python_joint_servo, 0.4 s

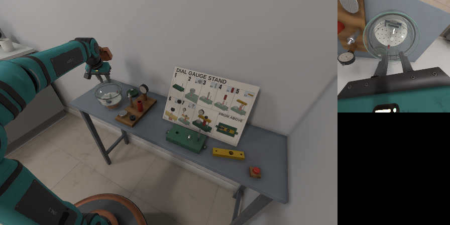R joints -11 -4 103 0 61 0, 683 121 185, 34 7 -94, -20 98 0, 33. Camera 0 -396 653, 72 16 -68, 21 -98 0
arm.servo_j([-0.191, -0.068, 1.792, 0.003, 1.061, -0.008])
arm.gripper.move(0.033)

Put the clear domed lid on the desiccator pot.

arm.servo_j([-0.191, -0.062, 1.813, 0.008, 1.043, -0.009])
arm.gripper.move(0.024)
